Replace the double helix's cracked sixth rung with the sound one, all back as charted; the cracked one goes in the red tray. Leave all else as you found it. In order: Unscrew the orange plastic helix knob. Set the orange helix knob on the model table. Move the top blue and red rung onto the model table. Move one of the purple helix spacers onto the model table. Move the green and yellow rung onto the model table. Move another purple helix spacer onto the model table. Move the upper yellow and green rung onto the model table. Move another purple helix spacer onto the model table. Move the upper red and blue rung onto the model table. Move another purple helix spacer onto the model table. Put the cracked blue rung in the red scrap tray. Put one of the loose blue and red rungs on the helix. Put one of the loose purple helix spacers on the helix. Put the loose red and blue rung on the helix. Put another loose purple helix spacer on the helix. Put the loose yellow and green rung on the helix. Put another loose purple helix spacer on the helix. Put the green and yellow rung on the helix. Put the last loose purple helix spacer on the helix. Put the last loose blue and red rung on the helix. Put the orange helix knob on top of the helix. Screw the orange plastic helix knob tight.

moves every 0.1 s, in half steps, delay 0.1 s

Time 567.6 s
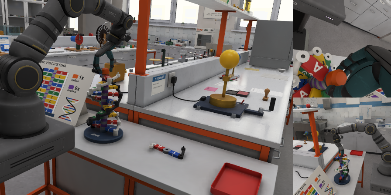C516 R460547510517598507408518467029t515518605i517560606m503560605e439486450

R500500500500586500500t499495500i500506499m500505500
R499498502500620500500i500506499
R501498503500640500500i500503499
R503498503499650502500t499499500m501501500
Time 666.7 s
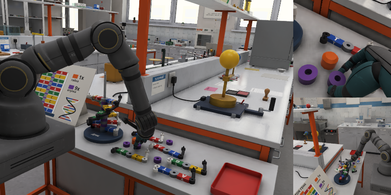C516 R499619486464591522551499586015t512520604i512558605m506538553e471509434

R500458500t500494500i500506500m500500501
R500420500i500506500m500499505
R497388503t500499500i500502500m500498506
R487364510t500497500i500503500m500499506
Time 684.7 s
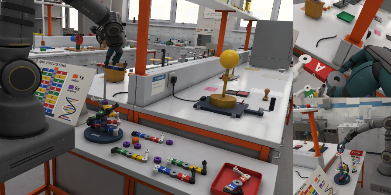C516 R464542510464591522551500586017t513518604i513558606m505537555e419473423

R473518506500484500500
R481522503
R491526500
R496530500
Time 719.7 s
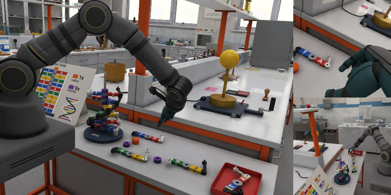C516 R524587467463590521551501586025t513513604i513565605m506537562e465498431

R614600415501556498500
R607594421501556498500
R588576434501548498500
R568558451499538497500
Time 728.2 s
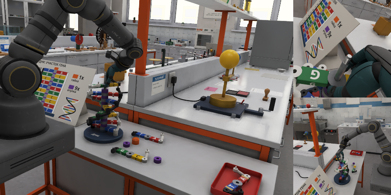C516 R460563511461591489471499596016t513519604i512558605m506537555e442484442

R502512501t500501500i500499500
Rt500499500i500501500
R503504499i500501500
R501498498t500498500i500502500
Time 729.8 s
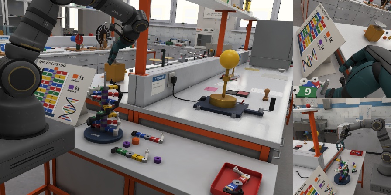C516 R466538507461591491476499597024t513514605i512564605m505537562e437479435

R609602426499556502500
R609614426499564502500
R608620425500566500500
R603622425498566499500
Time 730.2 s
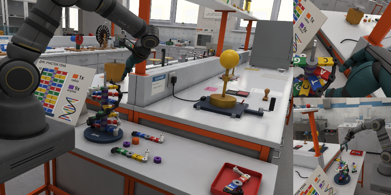C516 R482552496458591502502499600024t513514605i513564605m505537562e442481433

R600622422498558499500e552528501
R597624420498552499500
R592624416498542499500
R589624413498532499500
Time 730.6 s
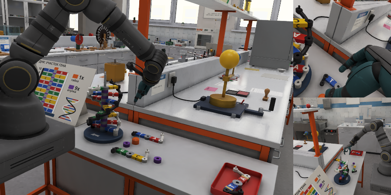C516 R498571485460591515535500594024t513514605i513564605m505537562e450485433

R586624409500522500500
R583622408500516500500
R577618410
R570610415501508498500
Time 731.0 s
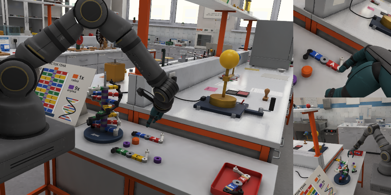C516 R513590471462590520548500588024t513514605i513564605m505537562e463496431

R557590431
R541568448
R525542469
hold
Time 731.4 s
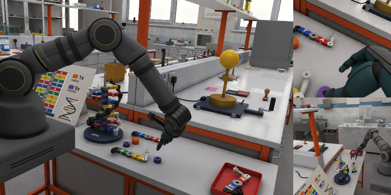C516 R523606460463590522551500586024t513514605i513564605m505537562e473510427

hold
hold
hold
R500498500
hold
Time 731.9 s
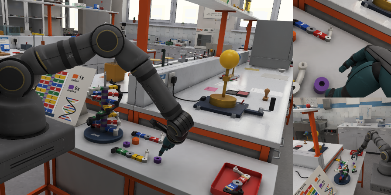C516 R524609458464591522551500586024t513514605i513564605m505537562e475512426

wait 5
R488512508
R479528513
R475540517
R478544514497500501500
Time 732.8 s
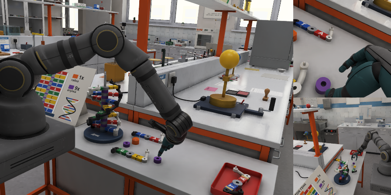C516 R523610458464591522551499586024t513514605i513564605m505537562e475512426

R483542510
R488538508t500503500i500497500
R494526504t500505500i500495500
R497516503t500505500i500495500
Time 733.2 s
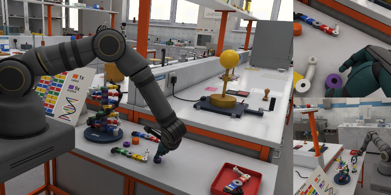C516 R520617460463591521551501586023t513514605i513564605m505537562e476515427

Rt500505500i500495500
Rt500505500i500494500
Rt500505500i500494500
R500496500t500503500i500496500
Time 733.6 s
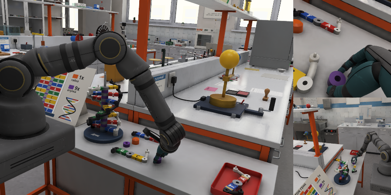C516 R519619460463591521551501586015t513520605i513559606m505537562e476517427

R500478500t500506498i501494498
R500454500t501513496i502488496m500500497
R499414502t501517494i502483494
R495382506500498500500i502484495
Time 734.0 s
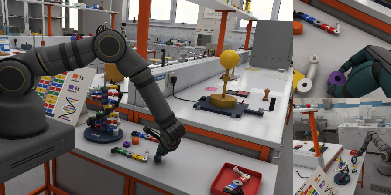C516 R519616460463591521551501586013t513521605i513557605m505537562e475515427

R479360523500492500500t501516495m500500497
R459352543500482500500
R438358565500472500500m500500497
R425366580501466503500
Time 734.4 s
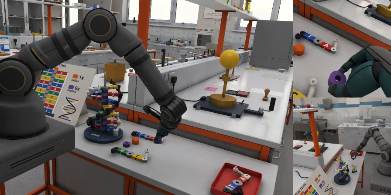C516 R517597463463591520548500588012t513522604i513556605m505537558e468501428

R416374590501462503500m500500498
R411378592499460502500m500500498
R406380594499462502500
R403384595499466502500t502516496m500500498
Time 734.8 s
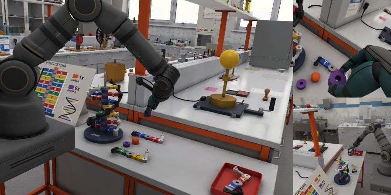C516 R505576476460591513531500595012t513522604i513556605m505537555e456489431

R401388594499470502500
R399390595502472501500
R394396595502474501500m500501499
R391404598502472501500
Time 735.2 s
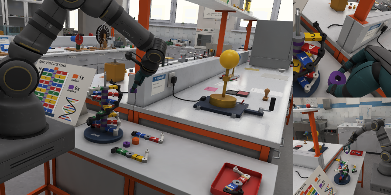C516 R489558490458591505514501599012t513522604i513556605m505537553e444482433

R391420598500466500500
R394436595499462502500
R411456581499464502500
R433474562501470503500
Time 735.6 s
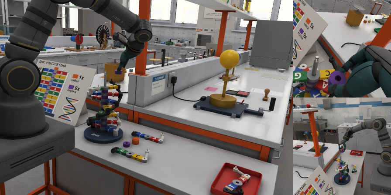C516 R472545505458591498497501600012t513522604i513556605m505538553e437479434

R459486539502480501500
hold
hold
hold
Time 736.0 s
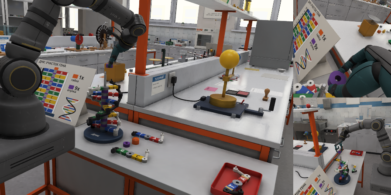C516 R463541513459591493484500599012t513522604i513556605m505538553e437480437

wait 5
R503500499
hold
hold
R491508491
R481514485498498499500
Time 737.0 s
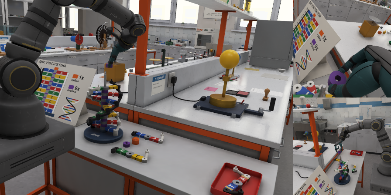C516 R463541513458591493483500599012t513522604i513556605m505538553e437480437

R479520484
R486522487
R494526493
R499530497
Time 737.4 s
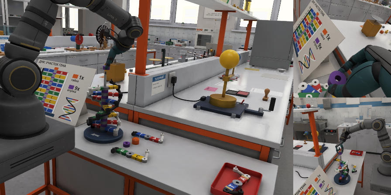C516 R460544511459591492482501598012t513522604i513556605m505538553e435479436

R498538499
R500548500
R500564500
R500574500
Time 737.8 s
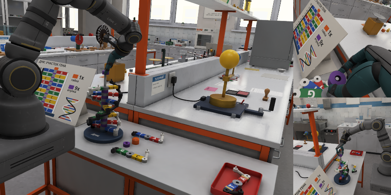C516 R460549510459591492482501598012t513522604i513556605m505538553e436479437

R502568501
R502552501t502512497i502488497
R501532498t500504499i500496499
Rt500499500i500501500
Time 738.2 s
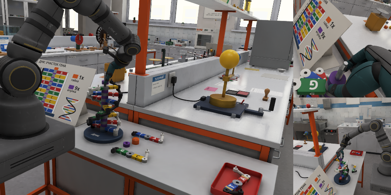C516 R460560510459591492482501598012t513522604i513556605m505538553e439481439

Ri500501500
R502498501t499498500i500502500
R502478501t500498500i500502500
R502452501t500494500i500505500m500500501
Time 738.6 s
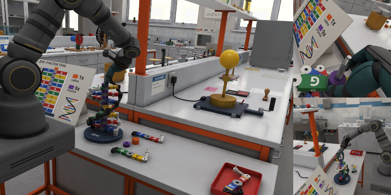C516 R460562510459591492482501598015t513520604i513559605m505538553e440482440

R500420500t500494500i500505500m500499505
R500396500m500498506
R503384497m500499506
R510386491499502502500t500498500i500502500m500500505
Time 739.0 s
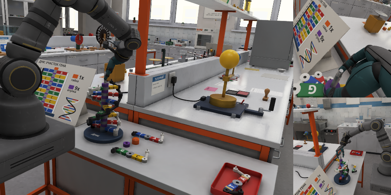C516 R460552510459591492482501598023t513515604i513564605m505537557e437480437

R531414474
R555448454499506502500m500500503
R581496426500510500500
R597538410500514500500
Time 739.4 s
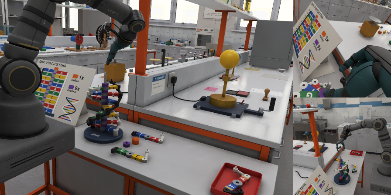C516 R464537507459591492484501599025t513513604i513565605m505536561e434478434

R591584403500522500500
R577620405500528500500
R561644411500534500500
R551654415500534500500e542520503
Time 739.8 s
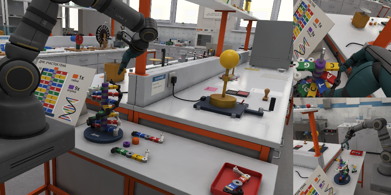C516 R478547494458591497494500600025t513513604i513566605m505536562e439479432

R548658421500530500500
R549660425498522499500
R551664431498516499500
R552664433
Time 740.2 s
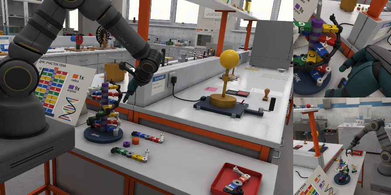C516 R486571481457590504510500599025t513513604i513566605m505536562e447483433

R551660439499502497500
R549648443501498498500
R542624455
R532594466500498500500
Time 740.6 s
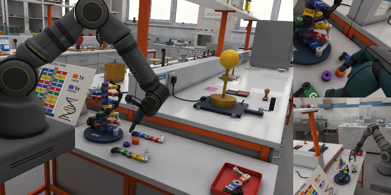C516 R494596471458590505513500599025t513513604i513566605m505536562e463496434

R520558480
hold
R503510497499500497500
hold
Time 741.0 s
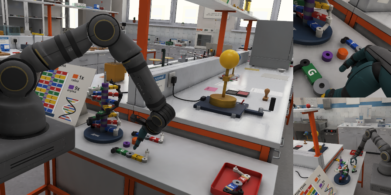C516 R498609467457590505512500599025t513513604i513566605m505536562e470506433

hold
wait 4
R498498499
hold
hold
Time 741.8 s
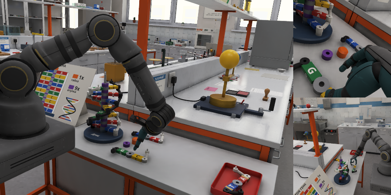C516 R498609467458591505512500599025t513513604i513566605m505536562e470506433

hold
hold
R490514502
R479528504
R472540503
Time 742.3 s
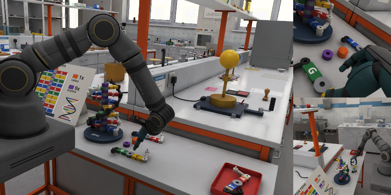C516 R498609467458591505512500599025t513513604i513566605m505536562e470506433

R474544504
R481542503
R488536503t500503500i500497500
R493526501t500505500i500495500
